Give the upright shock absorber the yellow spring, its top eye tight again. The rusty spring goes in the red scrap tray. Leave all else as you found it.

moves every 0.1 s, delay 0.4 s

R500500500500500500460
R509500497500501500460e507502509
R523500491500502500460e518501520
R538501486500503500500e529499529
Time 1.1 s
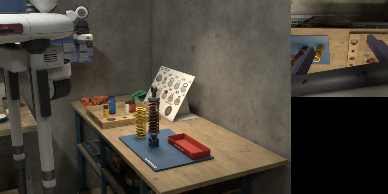C515 R429570674500600499437501578110e348546653

R549501482500503500500e540496534
R554501479500504500460e549499538
R556501479500504499470e554497534
R556502479500504499500e554494527
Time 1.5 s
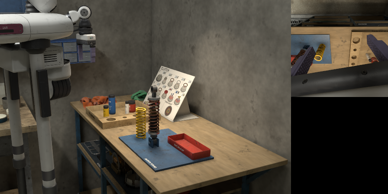C515 R437570670500600499439500579100e355546659

R556502479500504499500e553487518
R556503479500504499500e553483511
R556503479500504499500
R555504480500504499500e558495510
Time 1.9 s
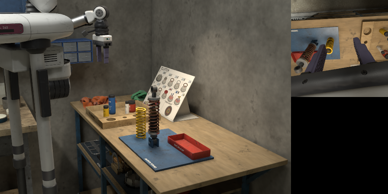C515 R459571662500600499443500582056e376544673

R555505480500504499500e562503510
R555508480500504499500
R555509480500504500500e558501500
R554512480500504499500e561511501
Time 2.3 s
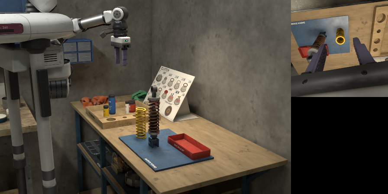C515 R481572653500600500448500585056e398539677

R553516481500504499500e559515499
R544522485500503499500
R531524490501503499500
R516519495
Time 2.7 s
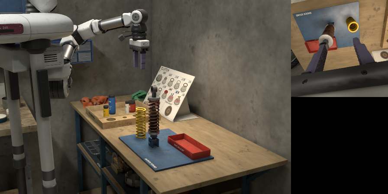C515 R503576645499600500453500588056e423541678

R506510498
hold
hold
hold
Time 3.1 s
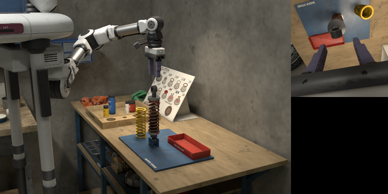C515 R517585640500600500456500590056e437545677

R496508497499500500486
R492518494
R493529495500501500500
R497533498
R500530500
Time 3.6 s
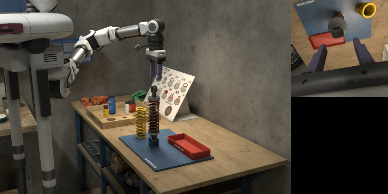C515 R517585640500600500456500590056e437546678

R500522500
R500511500
hold
hold
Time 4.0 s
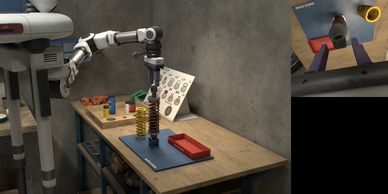C515 R515597638500600500457500590042e436551680

R500500500500500500460
R500500500500500500460
R500500500500500500460
R500500500500500500465
hold
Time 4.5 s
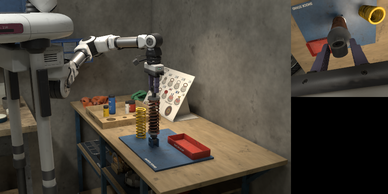C515 R515601638500600500457500590042e436553681

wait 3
R500500501500476500500
R500500501500453500500e499495498
R500500501499440500500
R500500501499439500500e499498499
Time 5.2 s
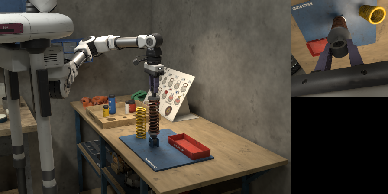C515 R515601638500600500457500590031e436553681

R500500501499439499500e499499500
R500500501500440499500e500504502
R500500501500440499500e499501501
R500500501500440499500e499503501
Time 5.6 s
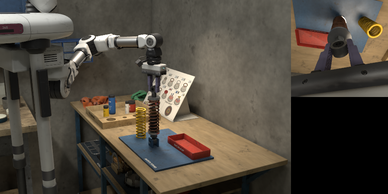C515 R515601638500600500413500549031e435550680

R500500501500440499500e498501501
R500500501500440499500e497497500
R500500501500440499500e498498500
R499500501500440499500e497498500
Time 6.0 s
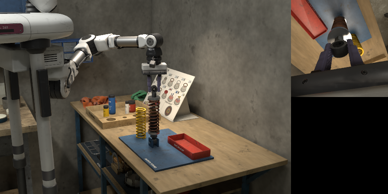C515 R515601638500600500405500468031e436551680

R499500501500440499500e499504502
R499500501500440499500e498500501
R499500501499440499500e499502501
R499500500500439499500e497496499
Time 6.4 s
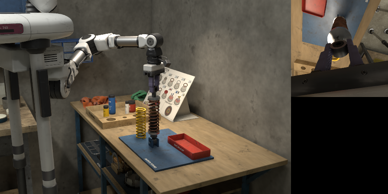C515 R515601638499600500460500408031e436550680

R499500500500439499500e499501501
R499500500499440499500e498498500
R499500500499440499500e499504502
R499500500499440499500e500499499
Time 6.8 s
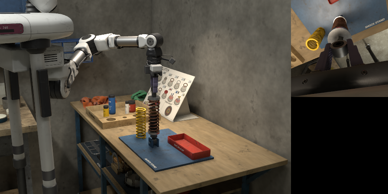C515 R515601638500600500541500409031e436550680

R500500500499440499500e500505502
R500500500500440499500e499499500
R500500500500440499500
R500500500500444499512
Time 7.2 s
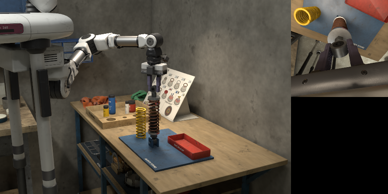C515 R515601638500600500596500470031e436550680

R500500500500463499500
hold
hold
R500499500500504500500
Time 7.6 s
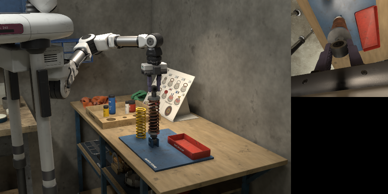C515 R515601638499600500586501551031e435547678

R500499500500523500500
R500500500500545500500e505519507
R500501500501557500500
R500501500501560500500
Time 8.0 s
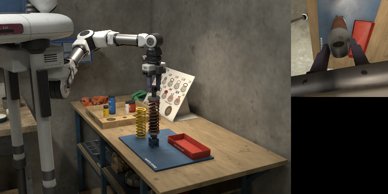C515 R515601638500600500573500569043e434545678

R500500500501560501500
R500500500500560501500e507522506
R500500500500560501500
R500500500500560500500e501507502
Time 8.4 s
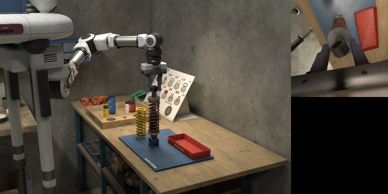C515 R515601638500600500599500515043e436553681

R500500500501560500500
R500500500501560500500e498498500
R500501500500560500500e498498500
R500500501500560501500
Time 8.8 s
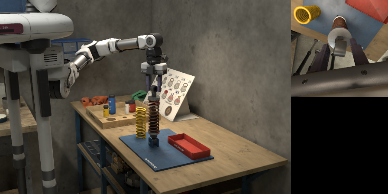C515 R515601638500600500577500436043e438559682

R500500500500560501500e500500500
R501500499501560500500
R500500500501560500500e498497500
R500500500500560500500e499498500
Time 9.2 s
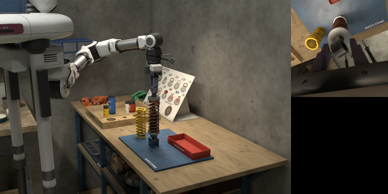C515 R515601638500600500504500400043e438560682

R500500501500560500500e499499500
R500500500500560500500e498498500
R500500500501560501500
R500499500501560501500e501500500
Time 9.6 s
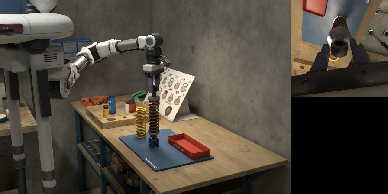C515 R515601638500600500428500431043e438559682

R500500499500560501500e501501500
R500500500500556500500
R499501500500536500500
R500500500501515500500
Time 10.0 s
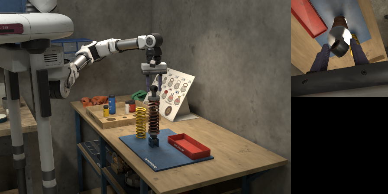C515 R515601638500600500400500507043e438560682

hold
R500500500500500500469
hold
hold
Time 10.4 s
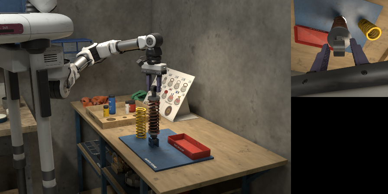C515 R515601638500600499424500564043e439561683

hold
hold
hold
hold
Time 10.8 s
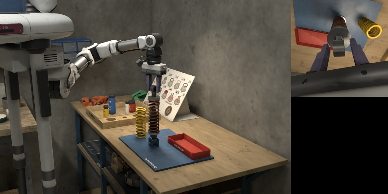C515 R515601638500600500424500565043e439561683

hold
hold
hold
R499500500500477500500
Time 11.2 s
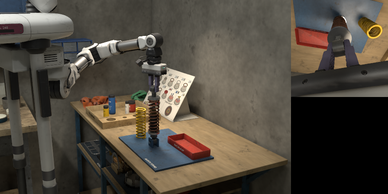C515 R515601638500600500424500565021e439561683

R499500500500454500500
R499499500500441500500
R499499500500439500500
R500499500500439499500
R500499500499439499500
R500499500499440499500e496492498
